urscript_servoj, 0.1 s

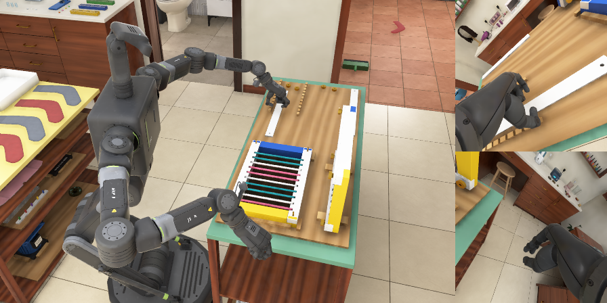R joints 76 78 -79 116 51 -70 68, 461 -395 141, 1 0 -100, 93 -38 1, 9, tips 15 29 125, 24 51 126, 7 55 125, -10 43 56, -21 41 51. L joints 71 66 -82 57 109 -43 -33, 548 547 54, 0 0 -100, -98 22 0, 23, tips 16 -21 106, 16 -74 107, 7 -44 72, -10 -40 64, -22 -39 58. Torso joints 294. Base. Camera 447 -1186 1171, -7 78 -63, 100 6 -3
servoj([1.3318, 1.3610, -1.3855, 2.0266, 0.8847, -1.2171, 1.1787]) # right
rq_move(231) # right
set_thumb([0.015, 0.029, 0.125]) # right
set_index([0.024, 0.051, 0.126]) # right
set_middle([0.007, 0.055, 0.125]) # right
set_ring([-0.010, 0.043, 0.056]) # right
set_little([-0.021, 0.041, 0.051]) # right
servoj([1.2474, 1.1536, -1.4349, 0.9869, 1.9111, -0.7481, -0.5828]) # left
rq_move(195) # left
set_thumb([0.016, -0.021, 0.106]) # left
set_index([0.016, -0.074, 0.107]) # left
set_middle([0.007, -0.044, 0.072]) # left
set_ring([-0.010, -0.040, 0.064]) # left
set_little([-0.022, -0.039, 0.058]) # left
set_torso([0.294])
set_base([0.000, 0.000, 0.0000])

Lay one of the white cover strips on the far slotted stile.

set_index([0.025, 0.053, 0.126]) # right
set_ring([-0.010, 0.044, 0.056]) # right
servoj([1.2290, 1.1441, -1.4290, 0.9719, 1.9217, -0.7361, -0.5994]) # left
rq_move(178) # left
set_thumb([0.016, -0.017, 0.107]) # left
set_index([0.016, -0.078, 0.108]) # left
set_middle([0.007, -0.044, 0.074]) # left
set_ring([-0.010, -0.040, 0.066]) # left
set_little([-0.021, -0.039, 0.060]) # left
set_base([0.000, 0.000, 0.0004])
